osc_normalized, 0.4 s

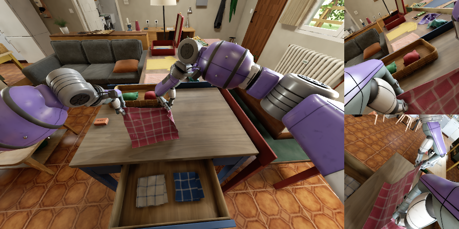R 533 -22 1007, 0 -13 -99, -2 99 -13, 0, tips 14 42 124, 23 47 125, 3 51 128, -13 47 122. L 531 166 996, 5 -14 -99, -100 0 -5, 0, tips 12 -41 125, 19 -50 125, 4 -50 126, -13 -47 122. Base. Head -5 45. Camera 162 -7 1330, 70 -6 -71, -9 -100 0

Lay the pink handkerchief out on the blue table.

[0.164, 0.001, -0.126, 0.052, 0.007, -0.084, 0.99, 0.000, 0.000, 0.000, 0.000, 0.000, 0.000, 0.000, 0.000, 0.000, 0.000, 0.000, 0.000, 0.166, 0.007, -0.124, 0.002, 0.047, -0.002, 1.00, 0.000, 0.000, 0.000, 0.000, 0.000, 0.000, 0.000, 0.000, 0.000, 0.000, 0.000, 0.000, 0.000, 0.000, 0.000, 0.000, 0.000]
